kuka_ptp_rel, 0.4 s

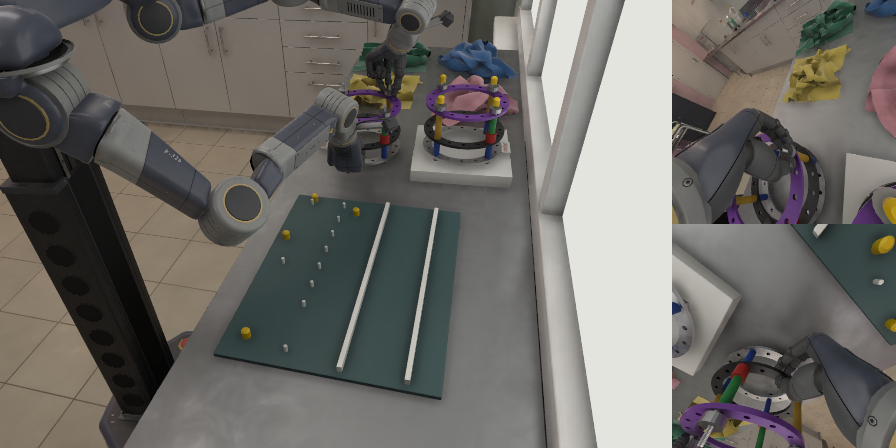R joints -4 54 -63 67 61 -64 153, 495 211 52, 12 94 -31, -4 -31 -95, 0, tips 15 39 123, 23 54 125, 6 52 126, -10 43 56, -22 42 51. L joints 27 93 -102 49 77 -112 139, 566 348 138, 0 0 -100, 53 -85 0, 19, tips 15 -29 124, 24 -63 125, 6 -64 125, -10 -40 64, -21 -39 58. Torso joints 650. Base. Camera 548 -823 641, -9 78 -62, 100 8 -4

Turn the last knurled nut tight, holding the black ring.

R: PTP_REL {A1 -0.02, A2 0.07, A3 0.02, A4 0.04, A5 0.01, A6 -0.08, A7 0.07}
L: PTP_REL {A1 11.80, A2 5.19, A3 -3.31, A4 25.94, A5 -7.89, A6 17.27, A7 -21.28}
L: GRIP(4.0)
L: SET_middle({middle_x -0.1, middle_y 1.4, middle_z -0.6})
L: SET_ring({ring_x 0.0, ring_y 0.0, ring_z -2.1})
L: SET_little({little_x -1.1, little_y -0.6, little_z -0.7})
